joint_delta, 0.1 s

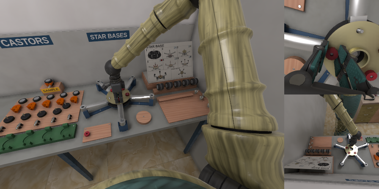R joints 135 19 30 110 -51 -46 153, 695 -118 94, 0 0 -100, 98 -21 0, 26. Torso joints 576. Base. Head -24 42. Camera 127 -35 623, 68 -30 -66, -40 -91 0

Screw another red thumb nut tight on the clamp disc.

R500500501500500499496514 B500500500 E501500
